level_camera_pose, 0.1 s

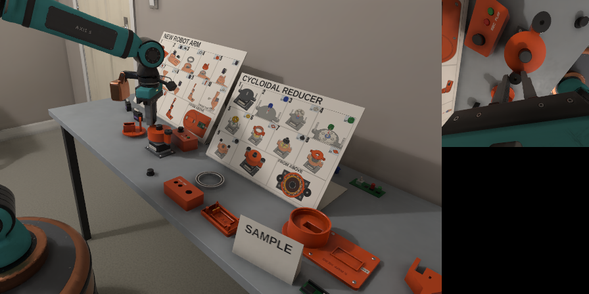R -215 409 984, 0 100 0, -20 0 -98, 24. Camera 508, 2 45 89, 100 -5 0
R446602496500600500480500402024

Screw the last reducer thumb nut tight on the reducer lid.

R446602496500600500437500422000
